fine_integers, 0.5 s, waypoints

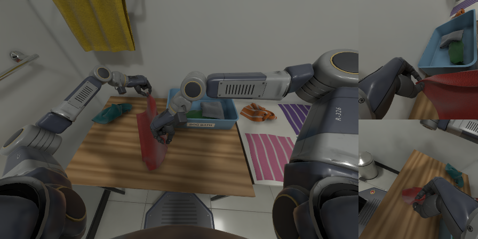R 321 54 207, -28 -10 -96, 11 99 -13, 0, tips 15 38 123, 16 55 124, 7 45 63, -10 43 56, -22 42 51. L 632 176 177, 17 -22 -96, -58 76 -28, 0, tips 18 -39 123, 16 -55 124, 7 -45 63, -11 -43 56, -22 -42 51. Base. Head 0 52. Camera 109 1 615, 61 0 -79, 0 -100 0
32094,5409,20680,-1807,-28575,1671,0,1487,3779,12283,1634,5517,12403,672,4481,6313,-1015,4339,5573,-2195,4176,5060,63205,17551,17744,-9697,28597,-4037,0,1809,-3858,12286,1629,-5549,12402,677,-4456,6294,-1051,-4268,5570,-2208,-4173,5070,0,0,0,3,9083

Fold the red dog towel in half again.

32287,5494,20643,-1930,-28555,1665,9,1601,4580,12028,1758,4696,12098,668,4478,6296,-1028,4366,5557,-2156,4176,5056,63280,17640,16367,-9728,28676,-3885,0,1613,-4656,12005,1739,-4700,12085,673,-4440,6318,-1073,-4293,5541,-2151,-4125,5142,-7,0,3,5,9083
